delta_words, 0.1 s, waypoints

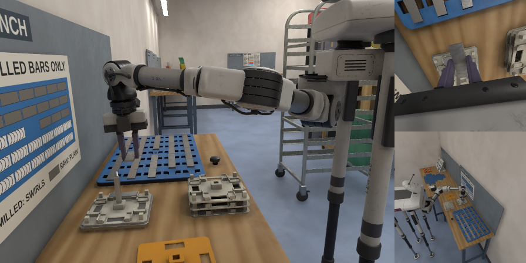R -194 250 758, 4 100 1, 100 -4 8, 24. Base. Camera 377, -1 24 97, 100 3 0

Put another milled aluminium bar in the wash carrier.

R left 18 up 7 near 24 tipnear 1 ccw 1 tipleft 2 close 8 B499500500
